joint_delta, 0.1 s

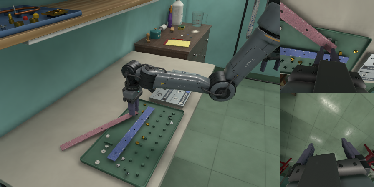R joints 17 1 3 84 -1 -101 -2, 527 -269 46, 0 0 -100, 0 -100 0, 94. L joints 12 17 66 80 -20 -101 3, 280 688 49, 0 -1 -100, 77 -64 1, 24. Torso joints 480. Base. Camera -502 835 627, 83 -19 -52, -23 -97 -1

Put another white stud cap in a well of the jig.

R500500499499500501500500 L494554537436507521453500 B500500500
